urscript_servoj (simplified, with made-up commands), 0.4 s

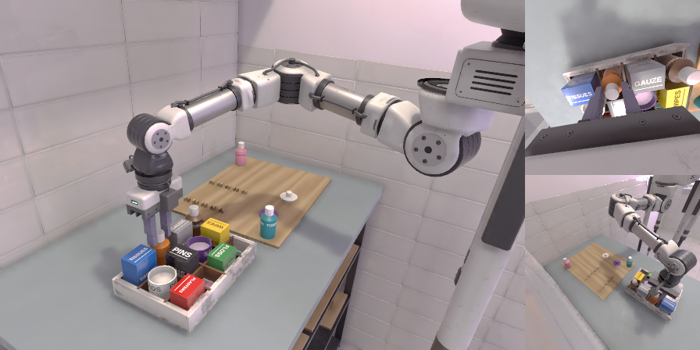R joints 10 99 -100 95 98 -79 74, 671 318 102, 0 0 -100, 16 -99 0, 31. Torso joints 658. Base. Camera 140 711 562, 52 -74 -44, -80 -60 6
servoj([0.1814, 1.7242, -1.7453, 1.6653, 1.7129, -1.3852, 1.2942])
rq_move(183)
set_torso([0.658])
set_base([0.000, 0.000, 0.0000])

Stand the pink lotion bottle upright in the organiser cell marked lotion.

servoj([0.1933, 1.7692, -1.7288, 1.6729, 1.7578, -1.3956, 1.2844])
rq_move(172)
set_torso([0.657])
